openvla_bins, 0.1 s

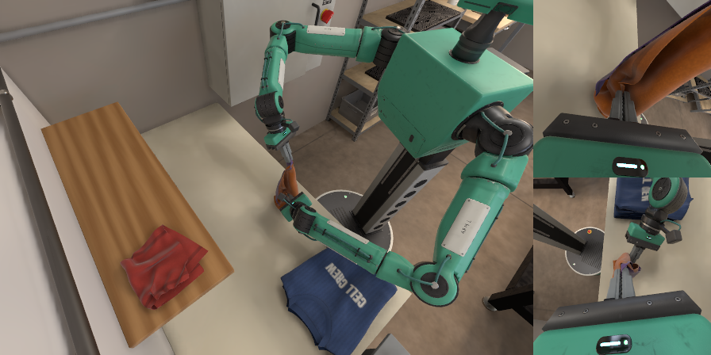R 79 -69 906, 34 77 54, -62 62 -48, 3. L 90 82 1026, -19 -29 94, 79 -62 -2, 2. Base. Camera 1776, 5 -58 -81

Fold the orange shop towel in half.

125 134 133 129 125 127 1 130 133 130 122 130 117 2 128 128 128
